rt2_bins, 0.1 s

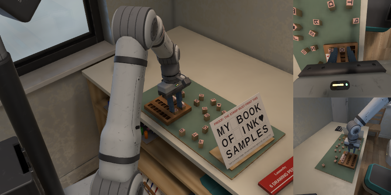R 451 314 67, 2 -13 -99, -99 -16 0, 30. Camera -80 -481 876, 36 70 -62, 86 -51 -8

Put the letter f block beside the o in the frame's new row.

0 126 110 129 123 127 143 186
